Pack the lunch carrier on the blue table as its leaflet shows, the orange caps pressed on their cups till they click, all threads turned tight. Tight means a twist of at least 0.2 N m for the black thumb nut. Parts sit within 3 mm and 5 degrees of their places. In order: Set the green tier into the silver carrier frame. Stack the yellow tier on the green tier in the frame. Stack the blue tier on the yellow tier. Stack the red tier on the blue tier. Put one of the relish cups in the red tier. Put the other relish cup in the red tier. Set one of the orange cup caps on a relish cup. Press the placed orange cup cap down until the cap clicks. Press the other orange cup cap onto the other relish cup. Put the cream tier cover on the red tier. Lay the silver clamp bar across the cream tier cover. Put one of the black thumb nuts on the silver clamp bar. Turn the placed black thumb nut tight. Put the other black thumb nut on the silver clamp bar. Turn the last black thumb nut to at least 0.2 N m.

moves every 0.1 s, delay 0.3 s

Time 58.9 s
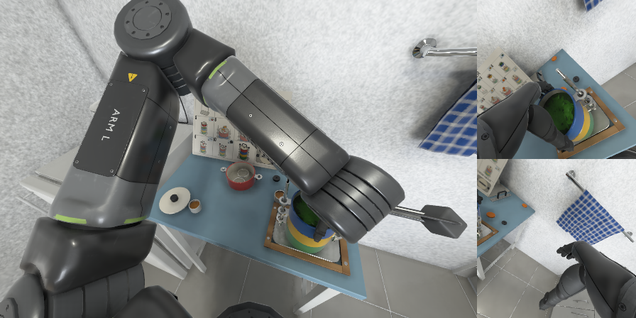C541 R617546248500600500532500595096t515488623i521606624m504606625r487607622l472604602e621544164 L540588298500600500464500407096t515513623i521385618m504385620r487389619l472391599e474507319 E534535

Lt500504496i500499499m500499499l500496497
Lt498499499i500502502m500502502
Lt499499500i500503503m500504503
Li500504503m500504503
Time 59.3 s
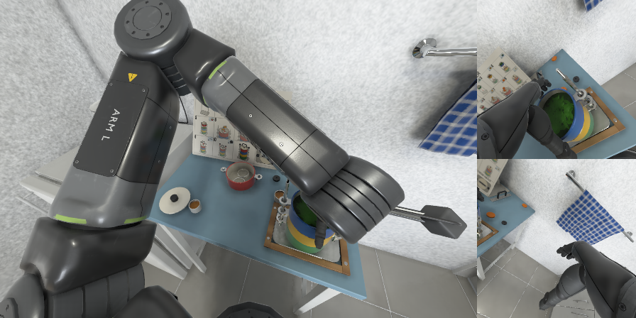C542 R617546248500600500532500595096t515488623i521606624m504606625r487607622l472604602e621544164 L540588298500600500464500407096t516529614i521373609m504374612r487378612l471382592e474507319 E534535

Li500504504
hold
Li500502501
hold
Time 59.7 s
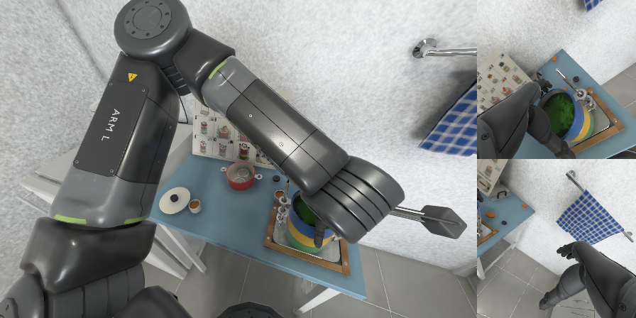C541 R617546248500600500532500595096t515488623i521606624m504606625r487607622l472604602e621544164 L540588298500600500464500407096t515528614i521376612m504378615r487378612l472382592e474507319 E534535

hold
hold
L499486500t501503498i500497498m500497498r500497498l499497497
L498472500
L497455502i500497498
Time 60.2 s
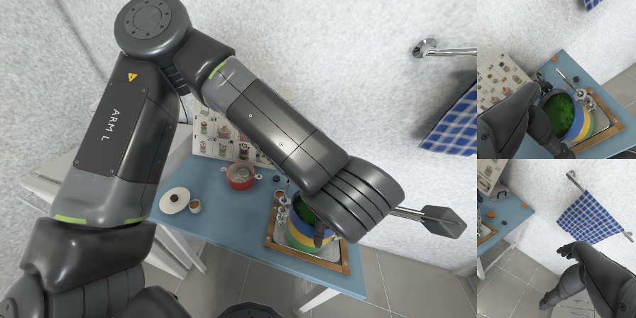C541 R617546248500600500532500595096t515488623i521606624m504606625r487607622l472604602e621544164 L540588298500600500464500407096t515527614i521380614m504379616r487378612l472382592e474507319 E534535

L494448505t500501500e473482492
L486449515e462486496
L476459525
L467480536
